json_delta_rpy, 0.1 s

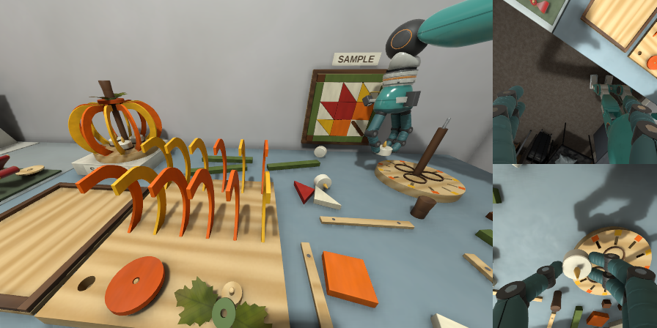R 401 -539 66, -16 0 -99, -18 -98 3, 30, tips 0 -23 145, 12 25 146, -12 24 146. L 299 371 316, 0 0 -100, 0 -100 0, 126, tips 0 75 145, 12 -74 147, -12 -74 147. Base. Head -25 29. Camera 190 -39 234, 79 -37 -48, -43 -90 0

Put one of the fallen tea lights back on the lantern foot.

{"right": {"position": {"x": -8.9, "y": -20.4, "z": -5.1}, "rotation": {"roll": -0.3, "pitch": 0.4, "yaw": -0.7}, "grip": 0.12}}
